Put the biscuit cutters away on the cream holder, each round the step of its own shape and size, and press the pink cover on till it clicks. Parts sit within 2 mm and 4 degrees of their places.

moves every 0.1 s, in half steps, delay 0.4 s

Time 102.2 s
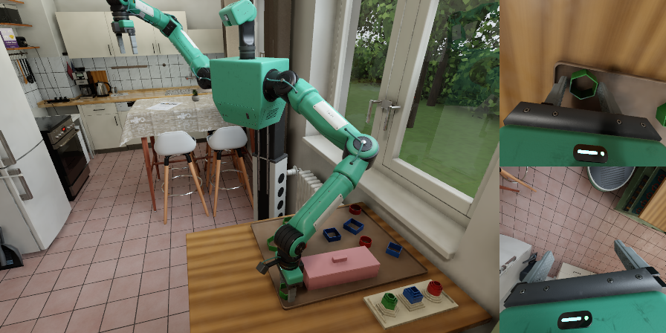C527 R362514571500600500575500434110e390485657 L526685389500600500473500596056e589587443

L501466502
L507436500500498500500
L524420497500490500500
L545418494500484500500
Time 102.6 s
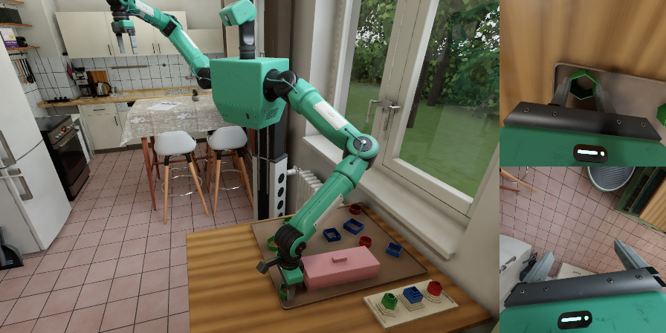C527 R362514571500600500575500434110e390485657 L526685389500600500474500596043e589587443

L570436488500482500500
L587460485500482500500
L596476482500482500500
L599490482500482500500
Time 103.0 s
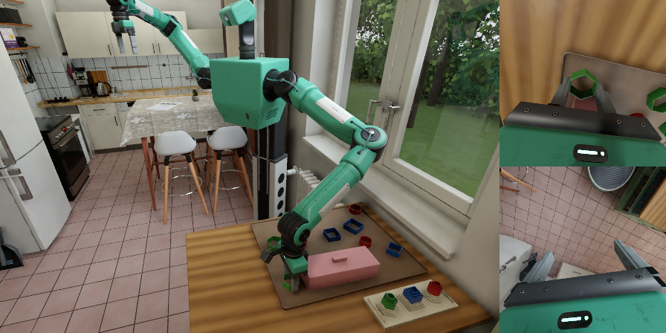C527 R362514571500600500575500434110e390485657 L530671388500600499469500595043e594580443

L600496484502482499500
L599496482500482500500
L599498482500482500500
L600498484499482498500
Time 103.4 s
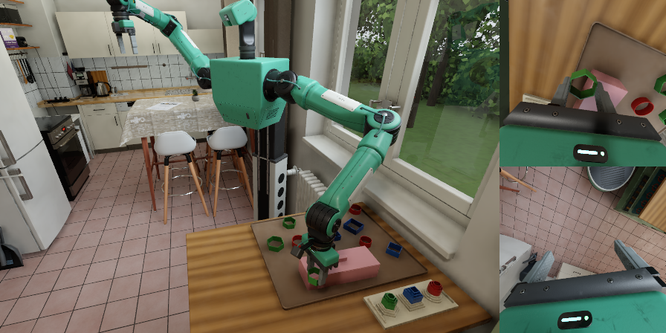C527 R362514571500600500575500434110e390485657 L549663384500600500456500590043e604568446

L600498484499482498500
L599500482500482500500
L597502483500482500500
L591504485499482498500
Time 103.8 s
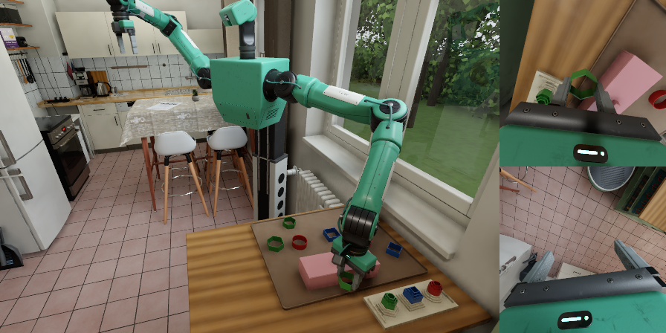C527 R362514571500600500575500433110e390485657 L571663380500600500443500583043e610561450

L567514490499490498500
L535522495
L514514501
L502502503500498500500
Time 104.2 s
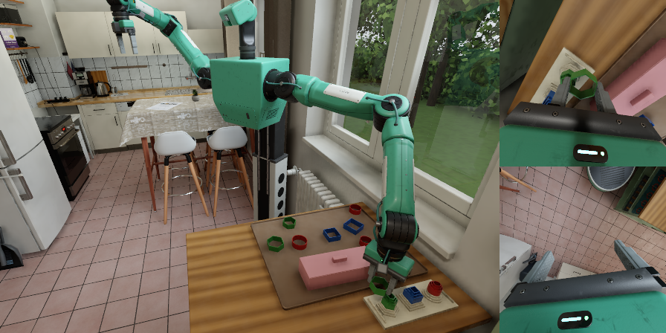C527 R362514571500600500575500434110e390485657 L593664375500600500432500574043e612558451

hold
hold
hold
hold
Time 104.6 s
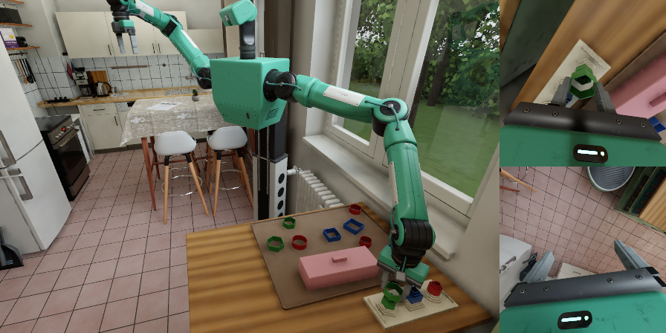C527 R362514571500600500575500434110e390485657 L600667374500600500430500572043e611561451

L499504503
L500512504
L500524504
L499532503
L499538503
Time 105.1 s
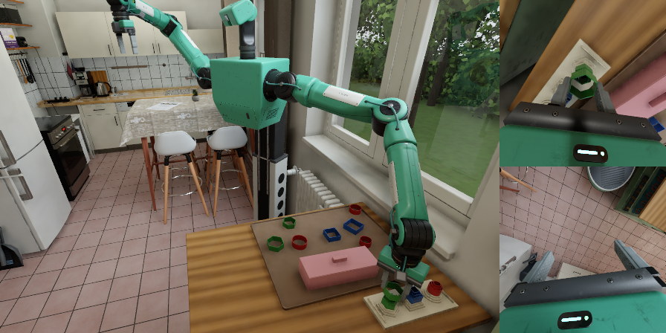C527 R362514571500600500575500434110e390485657 L600667374500600500430500571043e611561451

L501536502
L499526503
L499514503
L500506504
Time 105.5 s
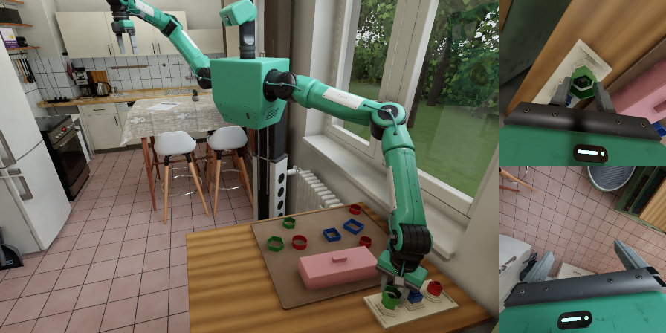C527 R362514571500600500575500434110e390485657 L600673374500600500430500571043e609565450

L500504504
hold
hold
L500498500500500500510
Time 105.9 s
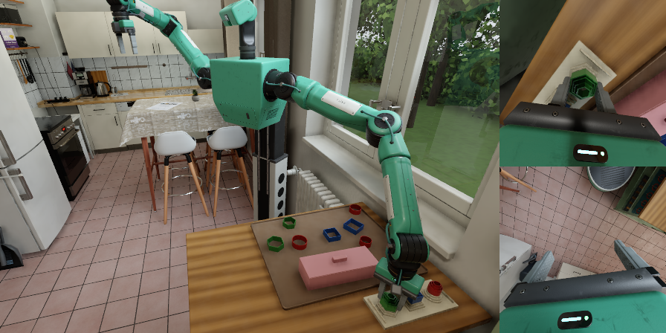C527 R362514571500600500575500434110e390485657 L600679374500600500430500571043e607570450

hold
L499498503
hold
L500492504
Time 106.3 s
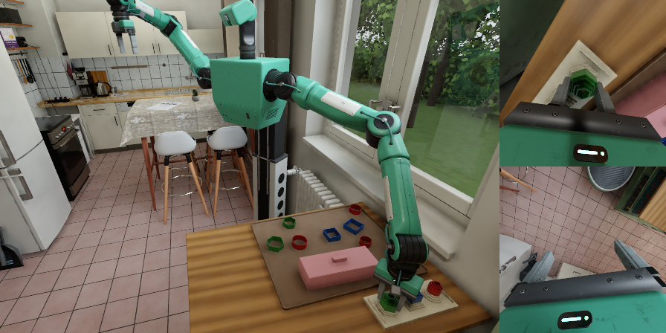C527 R362514571500600500575500434110e390485657 L600680374500600500430500571043e607571450

L502466508
L506442510498494501500
L512442521498482501500
L516458535500470500503
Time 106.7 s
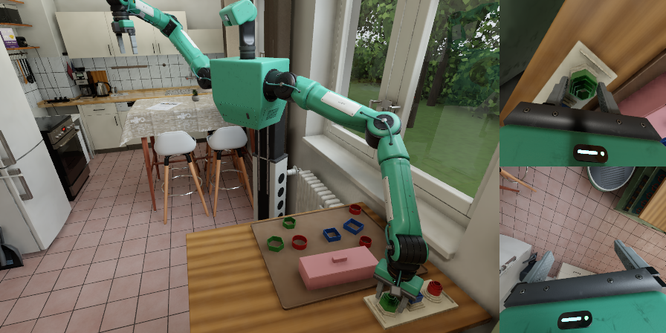C527 R362514571500600500575500434110e390485657 L600680374500600500430500571053e607571450

L519472540500466500500
L522480540500464500500
L524484544500464500500
L525488546500466500500
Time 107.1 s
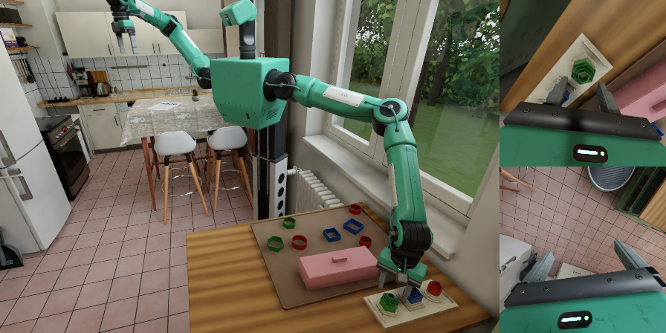C527 R362514571500600500575500434110e390485657 L602670377500600499423500564053e611561451

L525492546500466500500
L525494546500464500500
L526494547500464500500
L524496548500466500500
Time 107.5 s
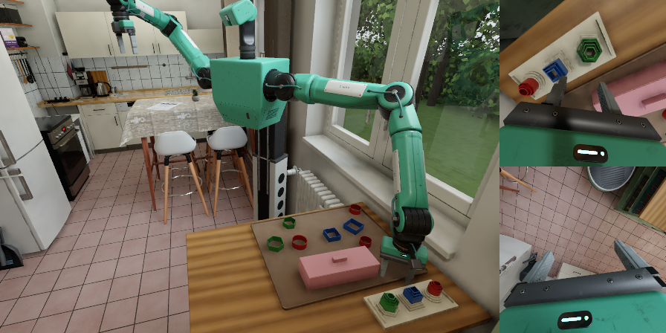C527 R362514571500600500575500434110e390485657 L607666386500600499409500541056e615549454

L522498545500466500500e506478510
L525498546500464500500e506480510
L524498544500466500500e500478504
L526498547500466500500
